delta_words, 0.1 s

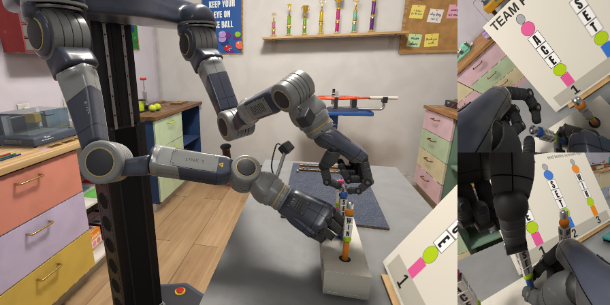R 234 335 565, 71 66 24, 42 -14 -89, 0, tips 16 36 124, 17 56 125, 6 45 63, -10 43 56, -22 41 51. L 237 254 569, 1 100 -1, -97 1 25, 2, tips 7 -34 107, 28 -58 109, 7 -45 78, -10 -41 70, -21 -39 63. Base. Camera 412, 0 28 96, 100 2 0

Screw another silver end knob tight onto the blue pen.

R right 0t502515495i502484493m500500500r500500500l501499501 L right 0 open 5t510503500i492496500m500500499r500500500l501500500 B500500500
